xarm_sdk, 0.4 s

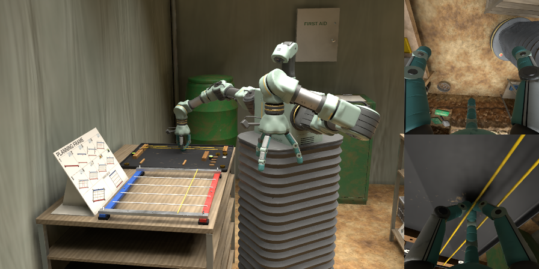R 198 -767 25, 0 0 -100, -56 -83 0, 1, tips 0 -9 147, 7 4 147, -7 4 147. L 383 415 328, 0 0 -100, 0 -100 0, 142, tips 0 82 147, 71 -41 147, -71 -41 147. Base. Camera 1114 1446 743, -41 -87 -26, -90 43 -2
right.set_servo_cartesian([198.3, -766.8, 25.5, 179.8, 0.0, -34.3])
right.set_gripper_position(7)
right.move_thumb(0.0, -9.0, 147.2)
right.move_index(6.9, 4.2, 147.5)
right.move_middle(-7.2, 4.5, 147.1)
left.set_servo_cartesian([383.0, 415.3, 327.8, 180.0, 0.1, 0.0])
left.set_gripper_position(850)
left.move_thumb(0.0, 82.0, 146.6)
left.move_index(71.1, -41.1, 146.5)
left.move_middle(-71.1, -41.0, 146.5)
base.move(0.0, 0.0, 0.0)

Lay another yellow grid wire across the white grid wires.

right.set_servo_cartesian([197.5, -766.5, 35.3, 179.8, 0.0, -34.3])
right.set_gripper_position(1)
right.move_thumb(0.0, -2.9, 143.3)
right.move_index(-1.7, -0.9, 141.9)
right.move_middle(0.7, -0.5, 142.3)
left.set_servo_cartesian([383.1, 415.2, 327.8, 179.9, 0.1, 0.0])
base.move(0.2, -0.1, 0.0)
